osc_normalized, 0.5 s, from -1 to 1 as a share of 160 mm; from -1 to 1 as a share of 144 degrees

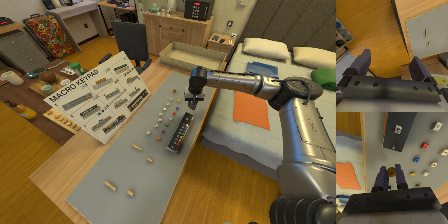R 506 -352 90, -1 -1 -100, 53 85 -1, 20. L 351 407 337, 0 0 -100, 0 -100 0, 94. Base. Head -30 54. Camera 223 -36 570, 51 -29 -81, -50 -87 0

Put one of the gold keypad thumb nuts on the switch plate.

[-0.146, 0.146, -0.001, 0.004, 0.002, 0.322, 0.74, 0.000, 0.000, 0.000, 0.000, 0.000, 0.000, -1.00, 0.000, 0.000, 0.000, 0.000, 0.000]
